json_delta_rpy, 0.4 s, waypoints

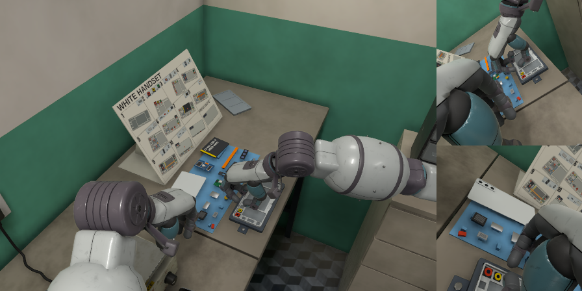R 603 -435 34, 0 0 -100, 100 -9 0, 0, tips 24 43 134, 27 73 136, 9 54 92. L 641 -190 154, 0 0 -100, -2 100 0, 30, tips 21 -33 153, 30 -83 155, 6 -83 154. Base. Camera 368 145 786, 35 -66 -66, -88 -47 0

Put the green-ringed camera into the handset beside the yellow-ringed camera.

{"right": {"position": {"x": 14.5, "y": -14.9, "z": 8.6}, "rotation": {"roll": -0.1, "pitch": -0.9, "yaw": 0.0}, "grip": 0.01, "thumb": {"thumb_x": 0.0, "thumb_y": -1.0, "thumb_z": 0.0}, "index": {"index_x": -1.0, "index_y": 1.0, "index_z": 0.0}, "middle": {"middle_x": 0.0, "middle_y": 0.0, "middle_z": 0.7}}, "left": {"position": {"x": 0.2, "y": -0.3, "z": -0.2}, "thumb": {"thumb_x": -0.1, "thumb_y": -0.1, "thumb_z": -0.5}, "index": {"index_x": 0.0, "index_y": -0.1, "index_z": -0.3}, "middle": {"middle_x": 0.0, "middle_y": -0.2, "middle_z": 0.1}}}
